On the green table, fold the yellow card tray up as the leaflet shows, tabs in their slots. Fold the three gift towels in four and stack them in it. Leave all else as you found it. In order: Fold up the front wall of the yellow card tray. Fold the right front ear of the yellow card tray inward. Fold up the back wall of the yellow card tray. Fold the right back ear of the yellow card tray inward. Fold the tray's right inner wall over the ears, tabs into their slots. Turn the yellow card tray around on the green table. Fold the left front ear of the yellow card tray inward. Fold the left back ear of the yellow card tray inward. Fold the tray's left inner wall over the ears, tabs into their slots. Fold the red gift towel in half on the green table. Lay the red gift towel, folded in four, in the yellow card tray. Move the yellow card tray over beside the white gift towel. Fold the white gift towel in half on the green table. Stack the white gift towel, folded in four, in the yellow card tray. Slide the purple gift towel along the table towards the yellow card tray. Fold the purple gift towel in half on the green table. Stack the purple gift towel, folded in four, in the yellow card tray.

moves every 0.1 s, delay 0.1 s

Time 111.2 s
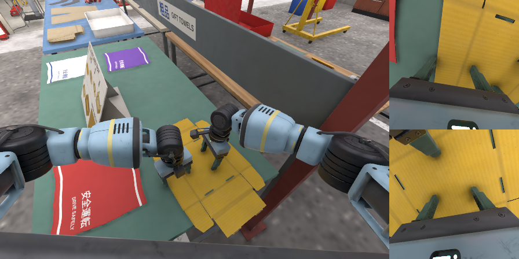C549 R512646339482598491459500591080e577574294 L483645320503600502583497555080e410571297

hold
hold
hold
hold
R500508500 L501501501
L502501502
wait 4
L502500502
L502499502
L502498502
L503497502
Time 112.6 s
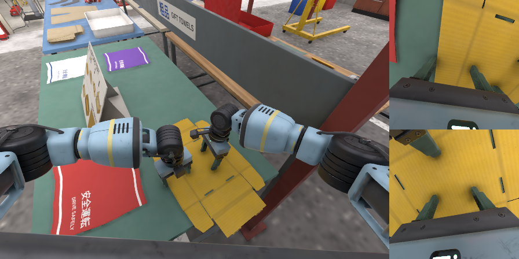C549 R512646339482598491459500591080e577574293 L483645320502600502583497555081e410571297

R500507500 L503496503
L503496502
L503496502
L503495502
L503494502
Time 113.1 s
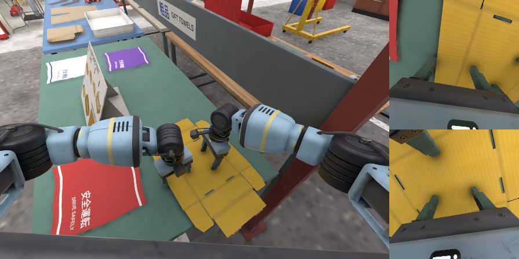C549 R512646339482598491459500591080e577574293 L484644320502600502583497555081e410571297

L503494503
R500508500 L503494503
L503495502
R500508499 L501497501
L502496502
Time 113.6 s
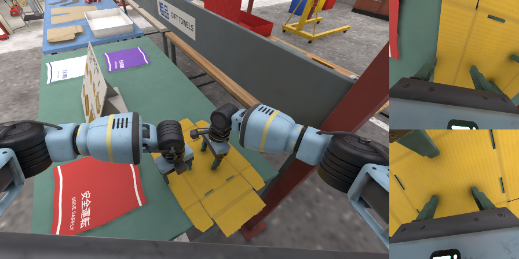C549 R512646339481598491459500591080e577574294 L485641320503600502583497555080e410570298

L503496503
L504496503
L504496503
L504496504
L504496504
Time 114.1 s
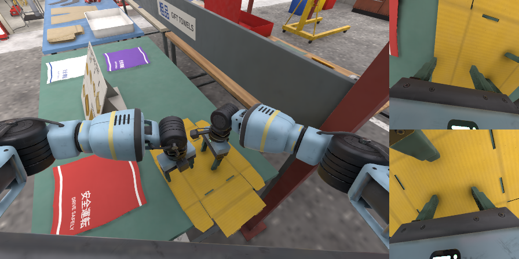C549 R512646339482598491459500591080e577574293 L486639321503600502583497555080e412569299

L504496503
L504496503
L504496504
L504496504
L505496504
